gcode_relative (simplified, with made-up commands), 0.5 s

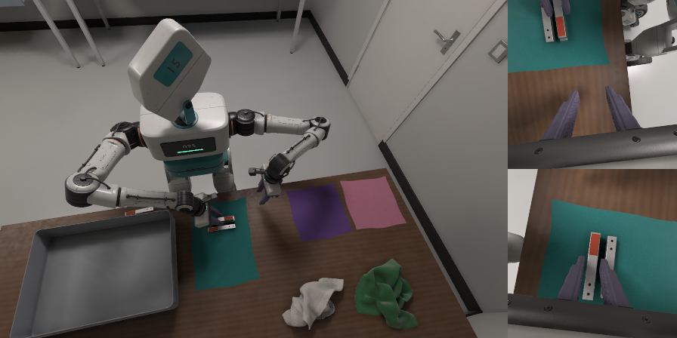R 372 75 834, 1 42 -91, 100 -4 0, 28. L 323 265 897, 0 -17 -99, -100 0 0, 49. Base. Camera 748 82 1888, -49 16 -86, 20 98 6

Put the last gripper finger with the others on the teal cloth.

T1 G91 G1 X0.1 Y-4.1 Z17.9
